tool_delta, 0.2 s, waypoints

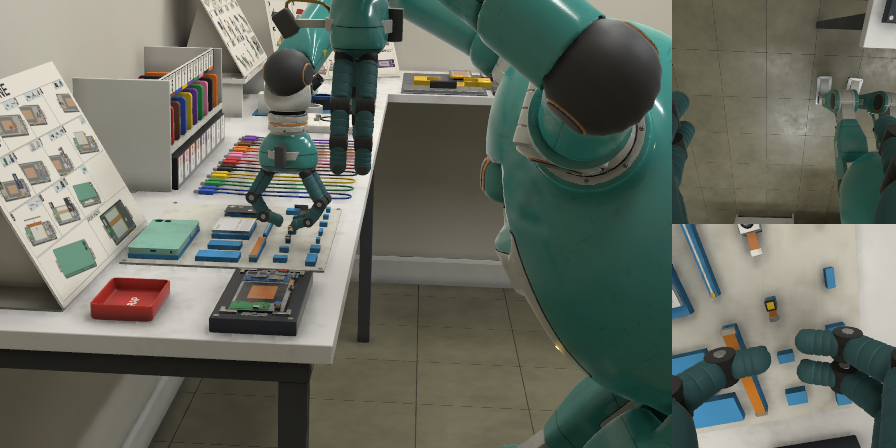R -64 453 1647, 1 100 0, 97 -1 -26, 15, tips 0 -17 130, 12 15 131, -12 16 131. L 24 213 1088, 0 100 0, 9 0 100, 126, tips 0 75 145, 12 -74 147, -12 -74 147. Base. Camera 1251, 1 26 96, 100 -2 0

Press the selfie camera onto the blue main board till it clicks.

R517494509501500501499t500501500i500500500m500500500 L500500500 B500500500
